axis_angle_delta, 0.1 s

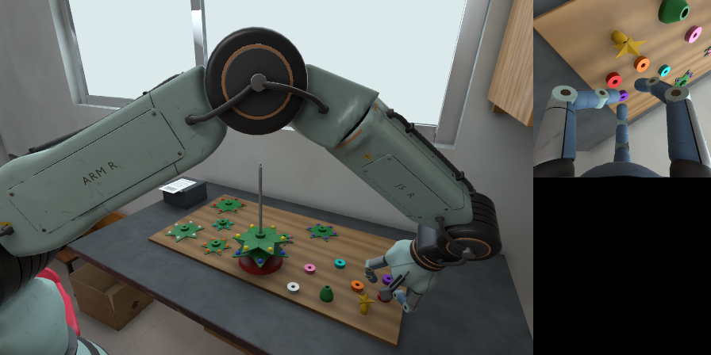R 495 -339 60, 34 39 -86, 57 64 52, 30, tips 0 -12 132, 24 14 147, -25 14 146. Base. Camera -35 -435 482, 73 58 -36, 62 -78 0

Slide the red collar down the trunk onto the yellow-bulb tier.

position: 0.1 -0.3 -0.1; rotation: -0.64 -0.50 -0.58 0.3; gripper: 3.0; thumb: 0.0 0.0 0.0; index: -0.1 0.0 0.0; middle: 0.0 0.0 0.0
base: 0.0 0.0 0.0
